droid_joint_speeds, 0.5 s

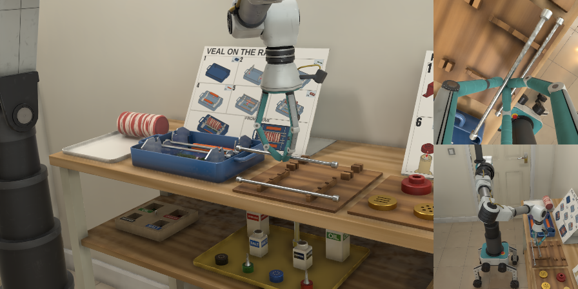R joints 85 81 -111 127 73 -70 -135, 404 -400 884, 0 0 -100, -100 -7 0, 6, tips 0 -11 199, 6 5 198, -6 5 198. Torso joints 438. Base. Camera -532 -1059 1251, 71 65 -28, 66 -75 -6

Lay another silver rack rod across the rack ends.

[-0.03, -0.45, 0.01, 0.19, -0.09, -0.09, 0.65, 1.00, 0.000, 0.000, 0.000, 0.000, 0.000, 0.000, 0.000, 0.000, 0.000, 0.002, 0.000, 0.000, 0.000]
